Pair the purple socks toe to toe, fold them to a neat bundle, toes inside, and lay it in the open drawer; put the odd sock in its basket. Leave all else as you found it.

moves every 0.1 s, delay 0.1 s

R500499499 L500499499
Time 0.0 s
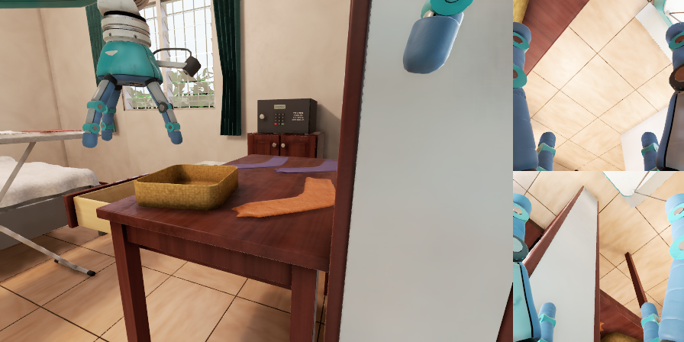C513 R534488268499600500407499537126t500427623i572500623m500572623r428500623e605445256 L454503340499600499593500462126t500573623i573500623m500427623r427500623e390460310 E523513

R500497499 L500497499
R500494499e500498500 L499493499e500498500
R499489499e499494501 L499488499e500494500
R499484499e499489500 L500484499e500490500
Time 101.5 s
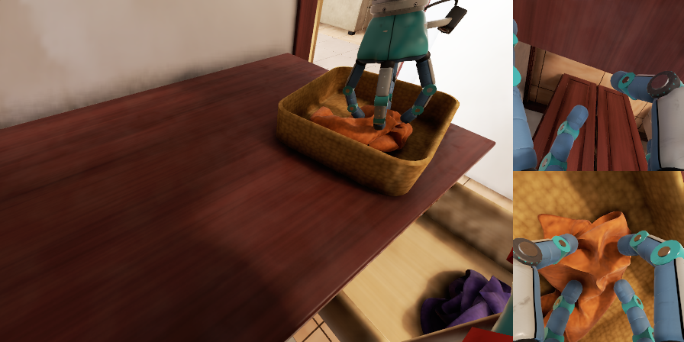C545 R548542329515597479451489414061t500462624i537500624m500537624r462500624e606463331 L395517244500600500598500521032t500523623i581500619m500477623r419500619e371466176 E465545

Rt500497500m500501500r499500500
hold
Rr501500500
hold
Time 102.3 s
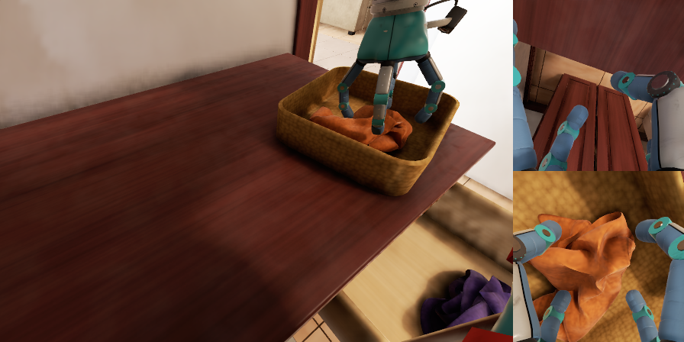C545 R548542329515597479451489414081t500453623i547500623m500547623r453500623e606463331 L395517244500600500598500521032t500523623i581500619m500477623r419500619e371466176 E465545

R498484502
R496475503
R494469505
R490465508
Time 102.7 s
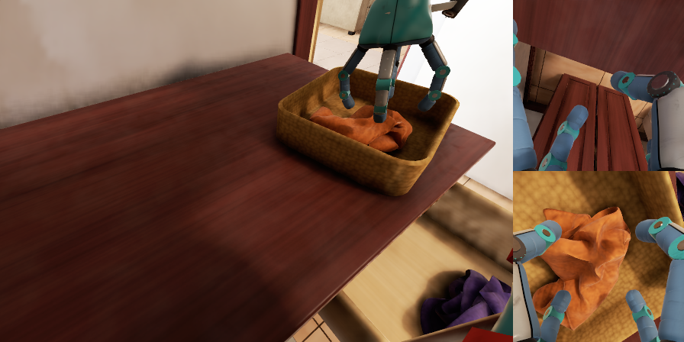C545 R547536330515597479451489414081t500453623i547500623m500547623r453500623e606460331 L395517244500600500598500521032t500523623i581500619m500477623r419500619e371466176 E465545

R485463513
R478465518
R472468524
R469471526
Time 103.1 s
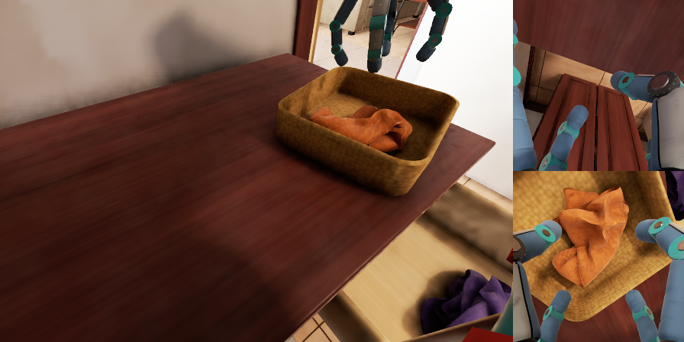C545 R540521336514597479451489414081t500453623i547500623m500547623r453500623e602457333 L395517244500600500598500521032t500523623i581500619m500477623r419500619e371466176 E465545

R468472526
R473476522
R480482516
R489489509
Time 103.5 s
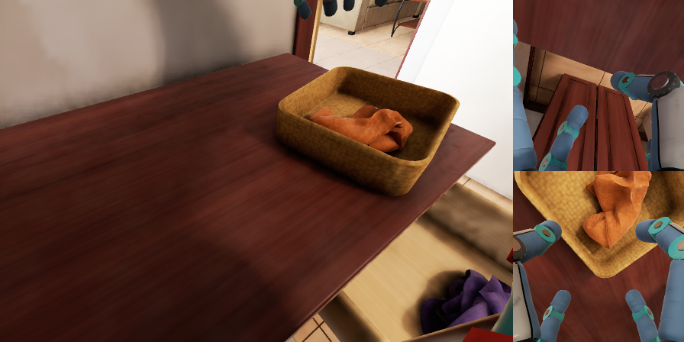C545 R527509347515597479451489414081t500453623i547500623m500547623r453500623e589457340 L395517244500600500598500521032t500523623i581500619m500477623r419500619e371466176 E465545

R496495504
hold
hold
hold
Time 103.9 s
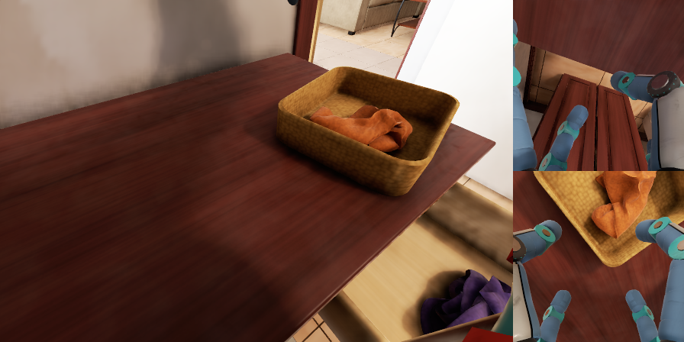C545 R524507349515597479451489414081t500453623i547500623m500547623r453500623e585457341 L395517244500600500598500521032t500523623i581500619m500477623r419500619e371466176 E465545

hold
hold
R500499499
hold
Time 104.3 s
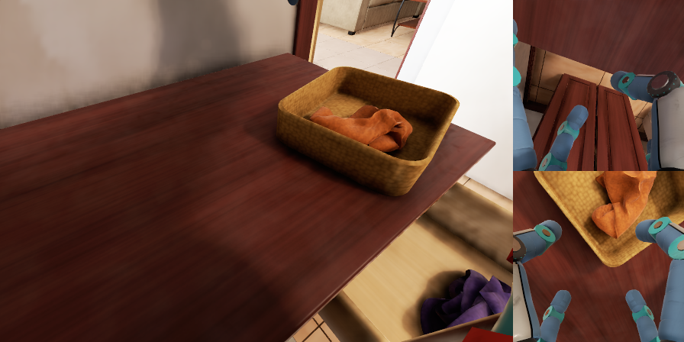C545 R524507349515597479451489414081t500453623i547500623m500547623r453500623e585457341 L395517244500600500598500521032t500523623i581500619m500477623r419500619e371466176 E465545

hold
hold
hold
hold
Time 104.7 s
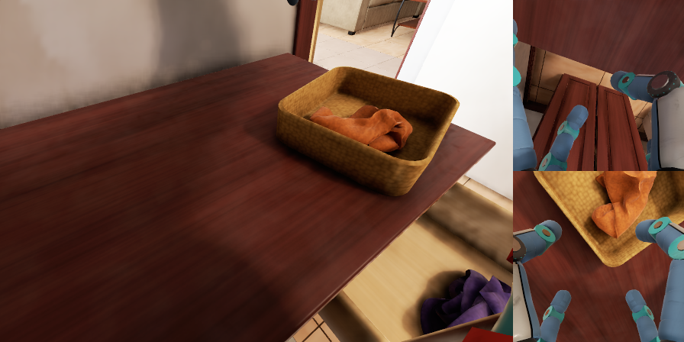C545 R523507349515597479451489414081t500453623i547500623m500547623r453500623e585457341 L395517244500600500598500521032t500523623i581500619m500477623r419500619e371466176 E465545

hold
hold
hold
hold
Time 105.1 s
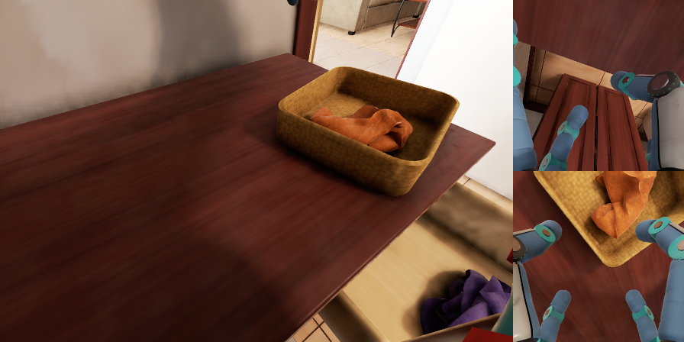C545 R523507349515597479451489414081t500453623i547500623m500547623r453500623e585457341 L395517244500600500598500521032t500523623i581500619m500477623r419500619e371466176 E465545

done
